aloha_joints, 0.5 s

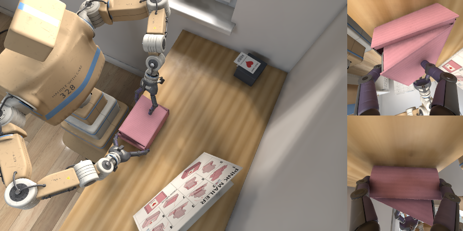R joints 95 43 -101 101 -39 22 -23, 423 -102 33, 2 72 -69, -100 2 -1, 126, tips 0 -80 142, 0 79 142. L joints 103 32 -90 105 -58 18 -26, 398 56 93, 0 -58 -82, 95 -25 18, 68, tips 0 44 146, 0 -41 147. Torso joints 417. Base. Camera 721 -278 1152, -16 32 -93, 88 47 1
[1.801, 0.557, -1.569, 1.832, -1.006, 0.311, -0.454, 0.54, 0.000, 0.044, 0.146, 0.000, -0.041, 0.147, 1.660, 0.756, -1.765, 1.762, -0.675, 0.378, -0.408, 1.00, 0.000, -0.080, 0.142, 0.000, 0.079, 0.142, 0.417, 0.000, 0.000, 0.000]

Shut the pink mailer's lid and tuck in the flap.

[1.799, 0.549, -1.574, 1.818, -1.013, 0.328, -0.459, 0.39, 0.000, 0.035, 0.146, 0.000, -0.032, 0.146, 1.662, 0.753, -1.765, 1.756, -0.679, 0.386, -0.407, 1.00, 0.000, -0.069, 0.146, 0.000, 0.062, 0.148, 0.417, 0.000, 0.000, 0.000]
